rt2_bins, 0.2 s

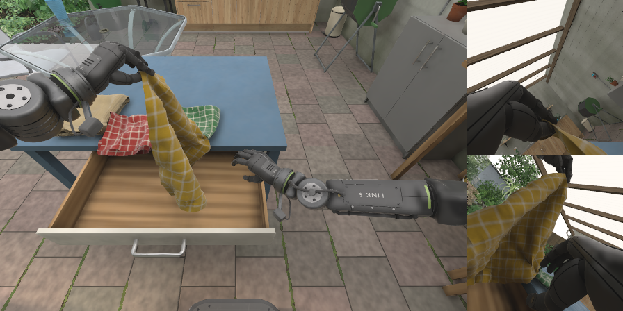R 469 -20 855, 44 55 -71, 44 55 71, 40, tips 13 13 105, 18 66 105, 3 66 105, -10 66 102, -23 68 92. L 523 173 1117, 67 -47 -57, -47 33 -82, 0, tips 12 -34 105, 19 -41 105, 2 -39 106, -11 -38 102, -23 -40 91. Base. Head 0 50. Camera 130 1 1323, 64 0 -77, 0 -100 0

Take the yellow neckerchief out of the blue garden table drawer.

0 121 115 131 128 128 128 127 128 128 128 128 128 128 128 128 128 128 128 128 128 128 128 128 128 128 128 128 128 255 128 128 128 128 128 128 128 128 128 128 128 128 128 128 128 128 128 128 128 128
